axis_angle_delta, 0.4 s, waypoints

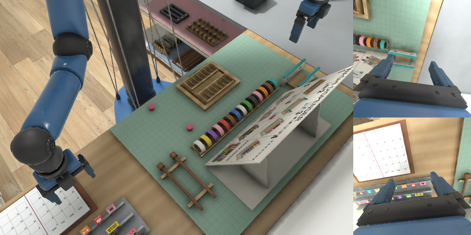R 461 -562 138, 0 0 -100, 0 100 0, 94. L 559 309 192, 0 0 -100, 0 100 0, 94. Base. Camera 856 -507 832, -44 34 -83, 67 74 -5

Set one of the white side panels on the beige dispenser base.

right position: 0.1 2.3 -0.2; rotation: 0.00 -0.01 1.00 7.1; gripper: 5.4
left position: 0.1 -0.1 -0.5; rotation: 0.00 0.00 -1.00 7.2; gripper: 5.4
base: 0.0 0.0 0.0
